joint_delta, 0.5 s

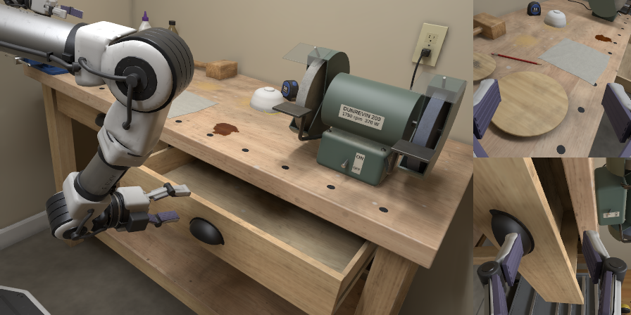R joints 91 64 124 -48 99 75, 381 -505 845, 94 -24 -23, 17 -25 95, 60. L joints 125 32 87 74 -67 44, 664 280 1085, 46 -87 -19, -87 -48 11, 96. Torso joints 690. Camera -99 -971 1313, 73 50 -46, 61 -79 10

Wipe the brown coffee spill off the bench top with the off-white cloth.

R707377653821473628497 L499500499500500501500
